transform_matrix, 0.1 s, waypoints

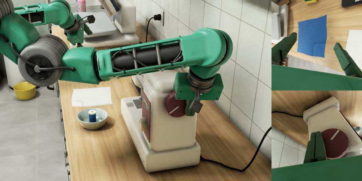R 496 -296 199, 0 40 -92, -99 16 7, 0. L 313 408 190, 49 51 -71, -15 -76 -64, 104. Camera 152 -1121 689, 21 88 -43, 97 -23 0
right matrix: -0.169 -0.986 0.001 0.496 -0.903 0.155 0.400 -0.296 -0.394 0.066 -0.917 0.199; gripper: 0.000
left matrix: 0.861 -0.145 0.487 0.313 -0.414 -0.757 0.506 0.408 0.295 -0.637 -0.712 0.190; gripper: 0.104

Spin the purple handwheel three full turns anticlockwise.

right matrix: -0.167 -0.986 0.006 0.500 -0.898 0.155 0.411 -0.291 -0.406 0.063 -0.912 0.219
left matrix: 0.861 -0.145 0.487 0.313 -0.414 -0.756 0.507 0.410 0.294 -0.638 -0.711 0.191
